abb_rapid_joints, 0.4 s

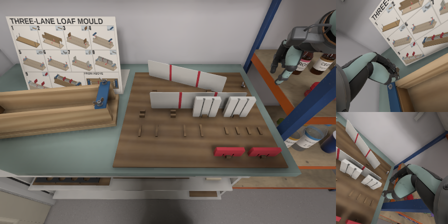R joints 113 92 -78 126 112 -97 101, 466 -260 252, 0 0 -100, 98 -18 0, 18, tips 13 18 105, 13 61 105, 6 36 62. L joints 75 92 -63 66 109 -66 34, 571 596 164, 0 -1 -100, -94 -34 0, 5, tips 13 -30 104, 20 -48 106, 6 -47 105. Torso joints 211. Base. Head 0 40. Camera 163 1 469, 65 0 -76, 0 -100 0
T_ROB_R: MoveAbsJ [113.1,91.6,-78.0,125.8,112.4,-96.7,100.7], vmax, fine, tool0;
T_ROB_R: g_MoveTo 18.4;
T_ROB_R: Set_thumb [13.1,17.7,104.6];
T_ROB_R: Set_index [13.0,60.9,104.9];
T_ROB_R: Set_middle [5.6,36.4,61.9];
T_ROB_L: MoveAbsJ [74.6,92.1,-63.2,66.2,109.1,-66.4,33.6], vmax, fine, tool0;
T_ROB_L: g_MoveTo 4.9;
T_ROB_L: Set_thumb [13.0,-30.0,104.1];
T_ROB_L: Set_index [20.0,-48.1,105.7];
T_ROB_L: Set_middle [5.6,-47.1,105.2];
Set_torso [211.0];
Set_base [0.0,0.0,0.0];
Set_head [0.0,40.1];

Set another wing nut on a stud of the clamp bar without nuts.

T_ROB_R: g_MoveTo 18.5;
T_ROB_R: Set_thumb [12.8,17.3,104.6];
T_ROB_R: Set_index [13.1,60.6,105.4];
T_ROB_R: Set_middle [5.6,36.5,61.5];
T_ROB_L: MoveAbsJ [70.2,86.4,-58.3,44.3,119.9,-66.0,6.7], vmax, fine, tool0;
T_ROB_L: g_MoveTo 0.0;
T_ROB_L: Set_thumb [14.8,-46.5,97.6];
T_ROB_L: Set_index [17.7,-37.1,101.5];
T_ROB_L: Set_middle [5.0,-39.7,101.8];
Set_base [-0.1,-0.2,0.0];
Set_head [-0.1,40.0];
